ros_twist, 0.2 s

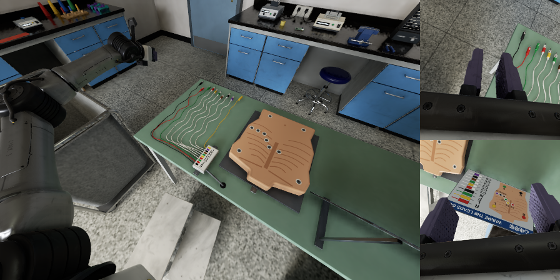R 584 -397 563, 37 21 -91, 50 -87 0, 94. L 656 654 271, 81 28 -52, 33 -95 0, 20. Camera 220 39 592, 47 31 -83, 55 -84 0

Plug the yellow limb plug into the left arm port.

right_twist: {linear: {x: 0.000, y: 0.000, z: 0.000}, angular: {x: 0.00, y: 0.00, z: 0.00}}
right_gripper: {position: 0.094}
left_twist: {linear: {x: 0.024, y: 0.001, z: 0.031}, angular: {x: 0.01, y: -0.07, z: 0.02}}
left_gripper: {position: 0.020}
